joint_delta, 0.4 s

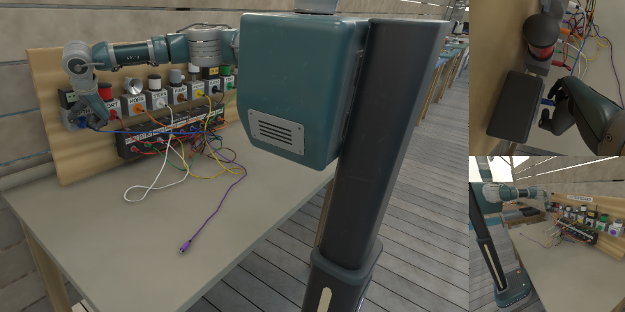R joints 86 -7 -96 51 -107 84 -11, 665 142 205, 40 43 -81, -12 -85 -51, 12, tips 16 28 106, 17 67 107, 6 43 69, -10 41 60, -22 40 55. Torso joints 753. Base. Camera -193 493 557, 56 -69 -46, -76 -64 5

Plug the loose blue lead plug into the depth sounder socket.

R520548506613506531558502t500498500i500501500m500500505r500500506l500500503 B500500500
